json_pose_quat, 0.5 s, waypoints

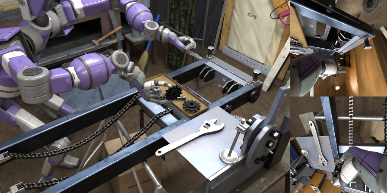R 706 -188 918, 99 11 -4, -4 -3 -100, 34, tips 16 15 124, 15 82 126, 7 45 63, -10 43 56. L 789 183 971, 91 24 35, -42 46 78, 0, tips 31 -83 85, 26 -142 99, 5 -40 64, -10 -38 58. Base. Camera 801 -1031 1555, -17 77 -61, 98 20 -1
{"right": {"position": [0.706, -0.188, 0.918], "rotation": [0.509, -0.542, 0.477, -0.468], "gripper": 0.034, "thumb": [0.016, 0.015, 0.124], "index": [0.015, 0.082, 0.126], "middle": [0.007, 0.045, 0.063], "ring": [-0.010, 0.043, 0.056]}, "left": {"position": [0.789, 0.183, 0.971], "rotation": [0.666, 0.202, 0.534, 0.480], "gripper": 0.000, "thumb": [0.031, -0.083, 0.085], "index": [0.026, -0.142, 0.099], "middle": [0.005, -0.040, 0.064], "ring": [-0.010, -0.038, 0.058]}, "base": [0.000, 0.000, 0.000]}

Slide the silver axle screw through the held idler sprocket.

{"right": {"position": [0.706, -0.187, 0.920], "rotation": [0.510, -0.541, 0.477, -0.468], "gripper": 0.019, "thumb": [0.018, 0.035, 0.120], "index": [0.017, 0.061, 0.123]}, "left": {"position": [0.800, 0.110, 0.973], "rotation": [0.687, 0.225, 0.524, 0.450], "thumb": [0.031, -0.082, 0.085], "index": [0.026, -0.144, 0.096], "middle": [0.005, -0.041, 0.064]}, "base": [0.001, 0.001, 0.086]}
